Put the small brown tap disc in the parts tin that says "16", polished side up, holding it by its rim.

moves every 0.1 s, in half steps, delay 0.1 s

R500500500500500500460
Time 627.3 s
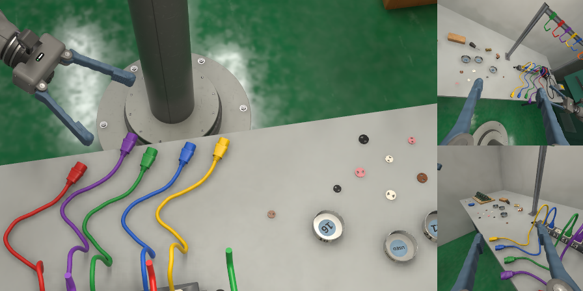C566 R452735372584530455456490411124e320699429 L554690408475559423408462501124e608704511

R510504493500502500460
R526512485503506501460
R550522474505510502500
R569532464509516505460
R589540455509518505460
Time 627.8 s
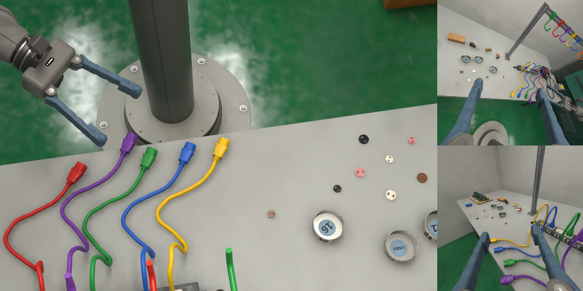C566 R457738369582532453453491412085e323705426 L554690408475559423408462501124e608704511

R604546448510520506460
R611550445510520506460
R615550443510520506460
R616550442510522506460
R616552442510522506465e659596457
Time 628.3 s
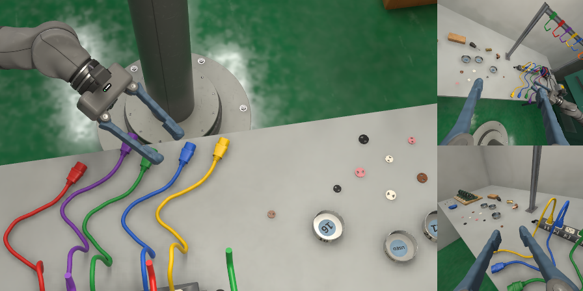C566 R479747358574538445442495419044e346731412 L554690408475559423408462501124e608704511

R615554443510522506500e660582468
R612556442510522506500e658568478
R612558442510522506500
R610562443510522506500
R606568445509522505500
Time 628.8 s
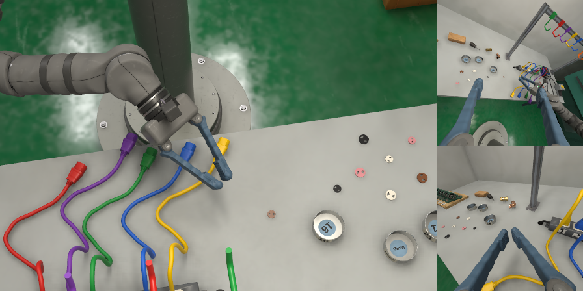C566 R503759346563546437431498428008e379748405 L554690408475559423408462501124e608704511

R603574446509522505500
R592576451509522505500
R580576459509522505500
R560564467509520505500
R543550475508516503500
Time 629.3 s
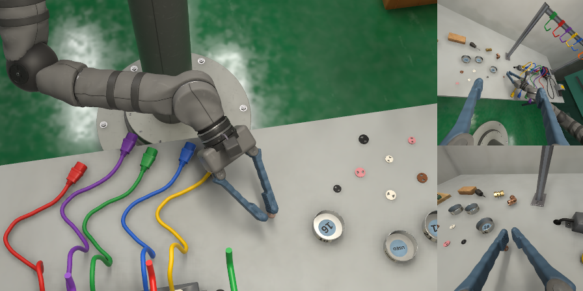C566 R523773336552552432421499439008e408752404 L554690408475559423408462501124e608704511

R525532483505512502500
hold
hold
hold
hold
hold
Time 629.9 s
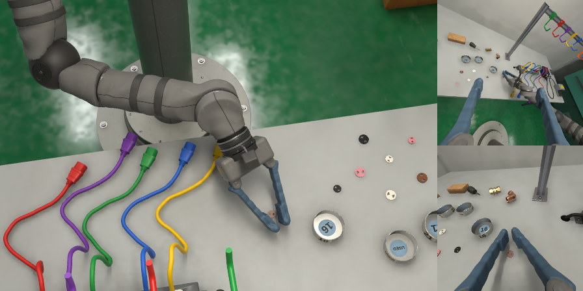C566 R527779333547555430417500444008e418751406 L554690408475559423408462501124e608704511

R499504503
R498506505
R497508508501500502500
R496508511
R496510511
R497510512
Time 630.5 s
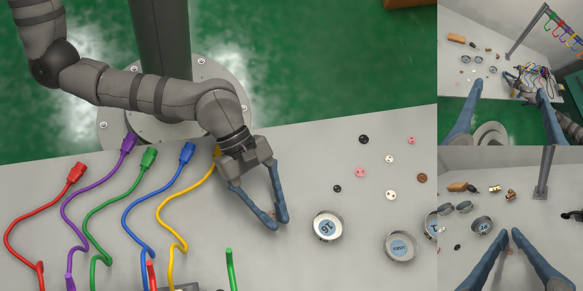C566 R527780335546555431417500444008e418752406 L554690408475559423408462501124e608704511

R498510510
R498510505
R498512501
R500514500
R500514500
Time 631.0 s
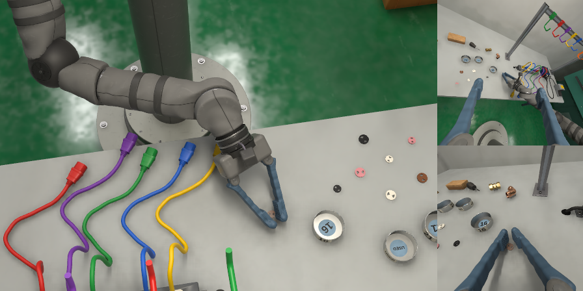C566 R526782336546555431417500444008e417753408 L554690408475559423408462501124e608704511

R500514500
R500514500
R500500500
hold
hold
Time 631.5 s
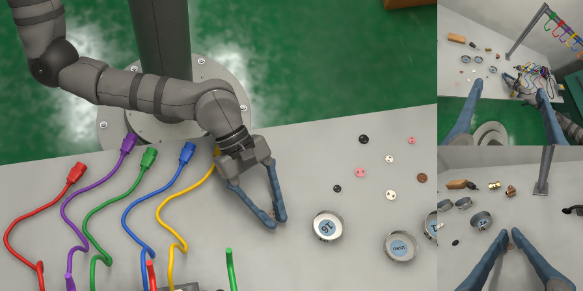C566 R527783336546555431417500444008e417753408 L554690408475559423408462501124e608704511

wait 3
R499502503
R499504507499500498500
R498506510
R498506514
R496506520
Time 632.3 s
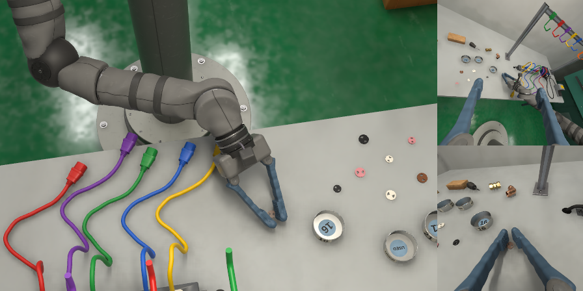C566 R526783337547554430417500444008e417754408 L554690408475559423408462501124e608704511

R495506527
R494506534
R495506540
R494506547
R493506554
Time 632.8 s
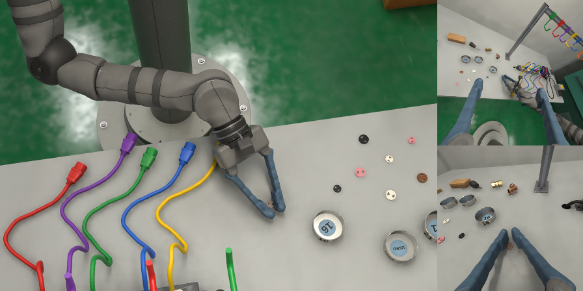C566 R526783342547554430417500444008e415756411 L554690408475559423408462501124e608704511

R489506561
R487506562
R489506561
R489506561
R488506563
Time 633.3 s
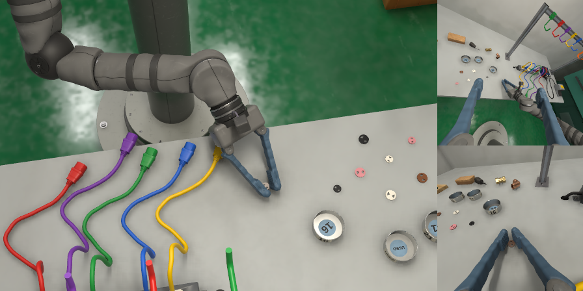C566 R524783353547554430417500444008e413760416 L554690408475559423408462501124e608704511

R487506566
R489506565
R490506562
R489506561
R490506558
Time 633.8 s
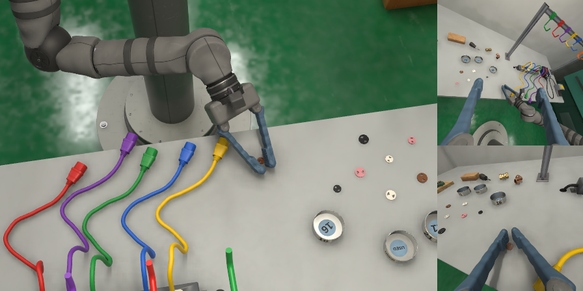C566 R522783366547555431417500444008e411764423 L554690408475559423408462501124e608704511

R490506554
R492506548
R492506544
R493506537
R493506532
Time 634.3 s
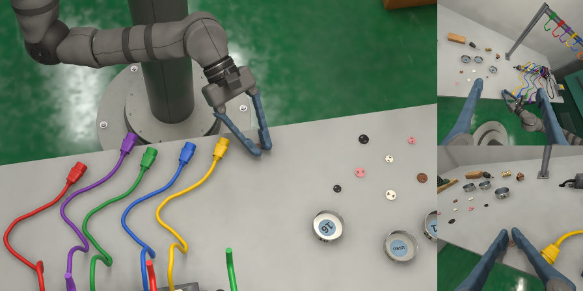C566 R520783375547554430417500444008e409767429 L554690408475559423408462501124e608704511

R495506527
R496506520
R497506517
hold
hold
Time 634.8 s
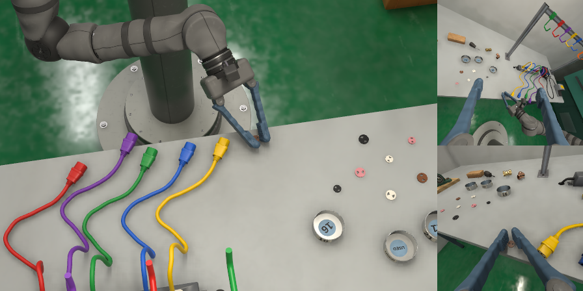C566 R519783379547554430417500444008e408768432 L554690408475559423408462501124e608704511

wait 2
R499506507
R498506510
R498506514
R497506517
R496504520
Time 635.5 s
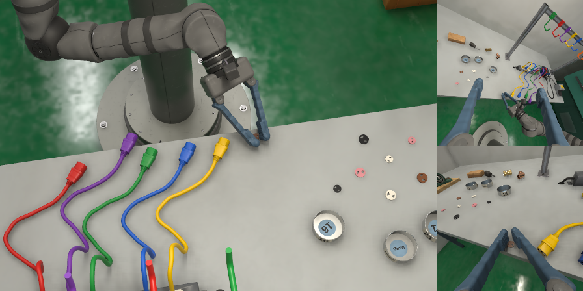C566 R519783379547554430417500444008e408768432 L554690408475559423408462501124e608704511

R496504520
R496504520
R498504514
R499504512
R498502510
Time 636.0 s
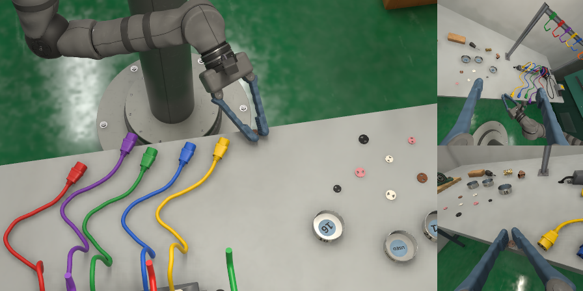C566 R519783382547554430417500444008e408769434 L554690408475559423408462501124e608704511

hold
R500498504501498502512
R502496504501488502500
R503496505499478503500
R504496503498468501500
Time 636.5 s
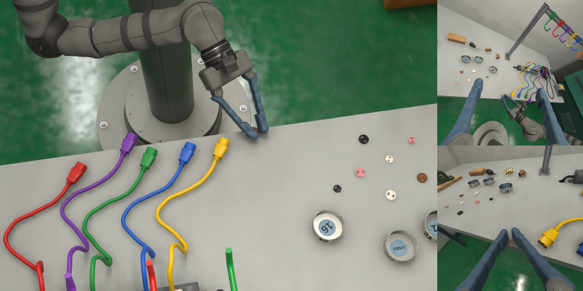C566 R519783384548555431418500443008e407769434 L555690408475559423408462501124e608704511

R504498503498464501500
R504498505498464501500
R503500505499464503500e452468441
R503500505494464505500e455466444
R501502506491462509500e459462442
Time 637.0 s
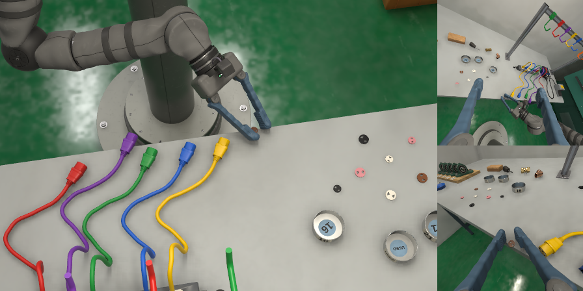C566 R520782384562554443433498425020e398764423 L554690408475559423408462501124e608704511

R500502509486462509500
R498504510485462510500
R497504508485462510500
R496504506482462509500
R496504506484464508500
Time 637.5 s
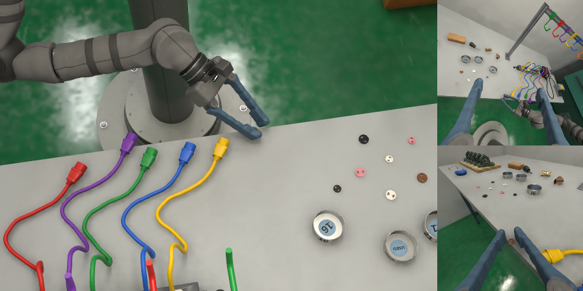C566 R520783386572554456456486411020e390756411 L554690408475559423408462501124e608704511

R495504507483464506500
R495504507483464506500
R494504505482464504500
R497502504487474502500
hold
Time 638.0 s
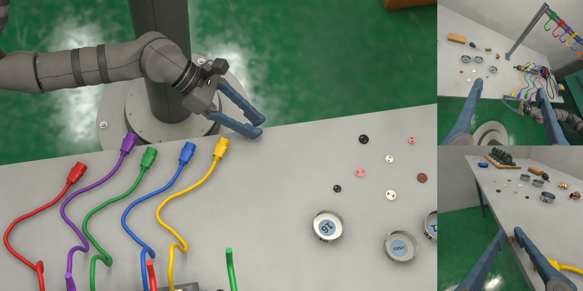C566 R519784388579553469481473406020e384746401 L554690408475559423408462501124e608704511

hold
R500500500
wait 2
R500502500
R502504499
R502510499
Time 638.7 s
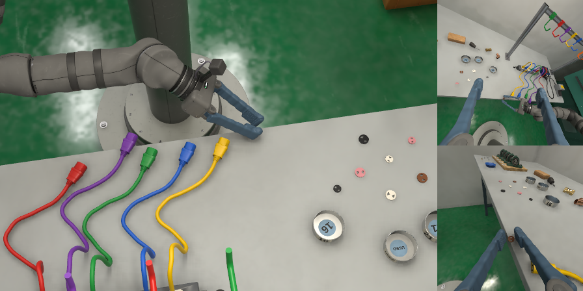C566 R519784388581552472487470406020e383743399 L554690408475559423408462501124e608704511

R501514502
R500516500
R500516500501500502494
hold
hold
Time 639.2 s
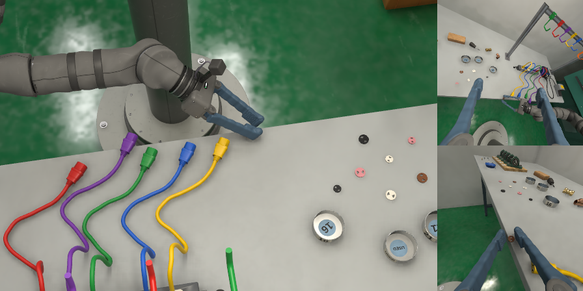C566 R519784388581551472487469406020e383744400 L554690408475559423408462501124e608704511

hold
hold
hold
Re505492491
Re509470472
Re515450453
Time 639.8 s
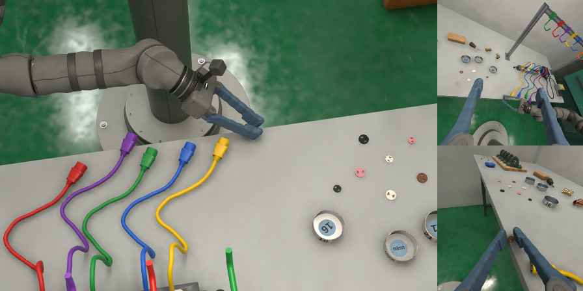C566 R519784387581551471487468406016e383744399 L554690408475559423408462501124e608704511

Re522436443
Re527428441
R501516506e532426442
Re538424444
Re542422449
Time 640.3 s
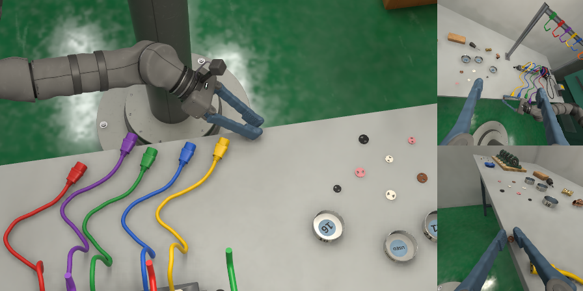C566 R519784387581551471486468406016e387731388 L554690408475559423408462501124e608704511

Re546422453
R500512504e539436466
R501508502
R501504502
R501500502
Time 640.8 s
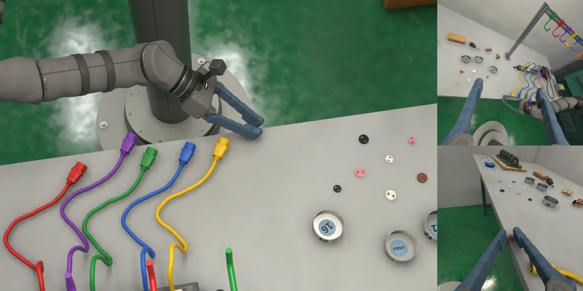C566 R519784387581551471486468406016e394717380 L554690408475559423408462501124e608704511

R501494502
R501486502
R504476494503500501500
R508468485504502500500
R517464470509502500500
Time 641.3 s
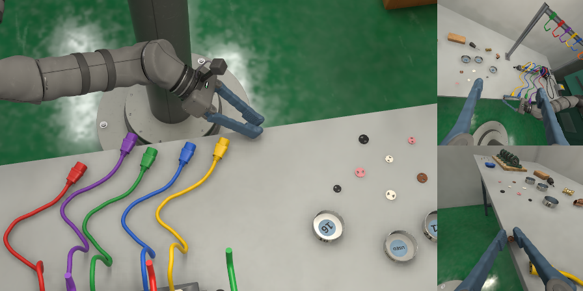C566 R519782387581552472487470406015e395714379 L554690408475559423408462501124e608704511

R523460456512504503500
R533462435515506504500
R543464418515506504500
R550472405515506504500
R555476396516506501500
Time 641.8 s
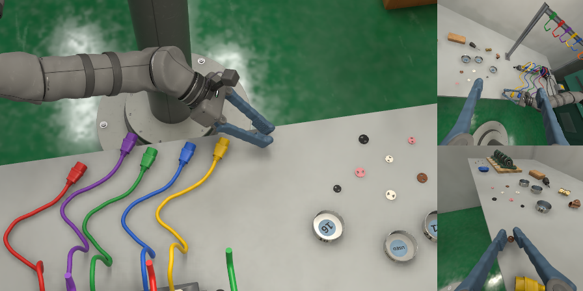C566 R524775377579556474484477404015e400703375 L554690408475559423408462501124e608704511

R557482393517506503500
R556486391517506503500
R556492391515506504500
R556498391514506502500
R552502400514506502500
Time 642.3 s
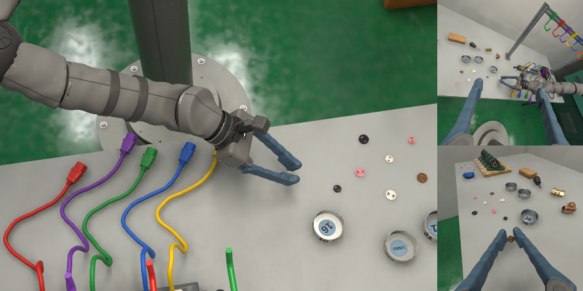C566 R536772355577560478481489402015e415689373 L554690408475559423408462501124e608704511

R546506411514508502500
R534508433512506503500
R525506450511506504500
R515504471
hold
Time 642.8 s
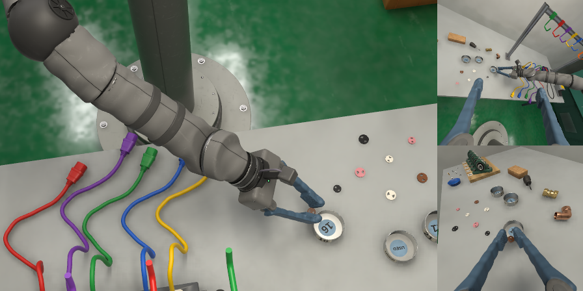C566 R545773338575563482477499403015e436681378 L555690408475559423408462501124e608704511

hold
R501500497
hold
hold
R508504498
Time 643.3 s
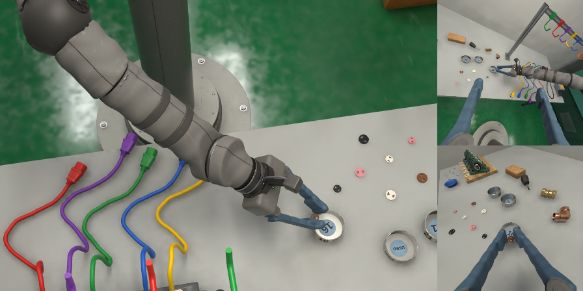C566 R546773336574564482476500403015e439681380 L555690408475559423408462501124e608704511

R520506495
R531510494
R536510492
R536516492
R532522493e534540519
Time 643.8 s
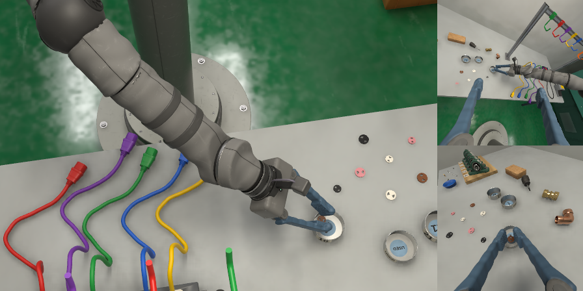C566 R550775335574564482476500403015e445683382 L554690408475559423408462501124e608704511

R522526496
R510528497
R504526498
R500524500
R500516500
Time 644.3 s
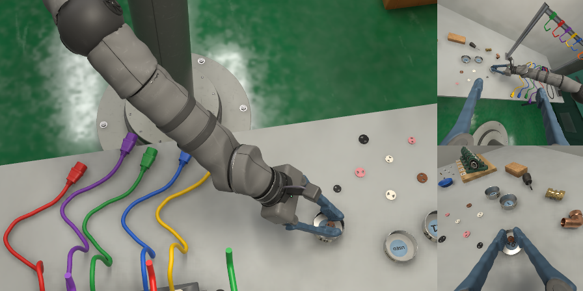C566 R554780334574564482476500403015e449690385 L554690408475559423408462501124e608704511

R500512500e493518499
Re492512497
R500502500500500500503
hold
R500500500
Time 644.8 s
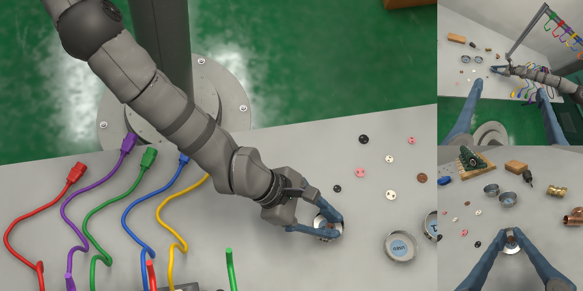C566 R554782334574564481476500403015e449693385 L554690408475559423408462501124e608704511

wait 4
R500500500500500500494
R500498500
R500496500
R500490500
R500476500
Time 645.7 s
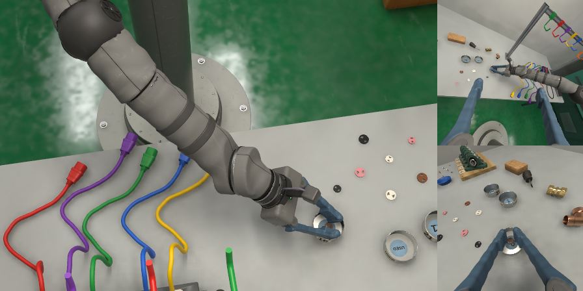C566 R554782334574564482476500403012e449693385 L554690408475559423408462501124e608704511

R497458499e482468486
R486436502500500496500e459446475
R469418506499500494540e435430467
R449406513497500490540
R433402519497500490540
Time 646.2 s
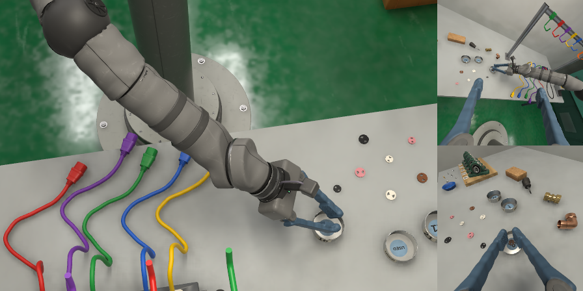C566 R552773335575563481476500403012e443685382 L554690408475559423408462501124e608704511

R427414519497498490540
R433430519499498489540
R453458514499498494540
R475480508500498496540
R493494503501498497540
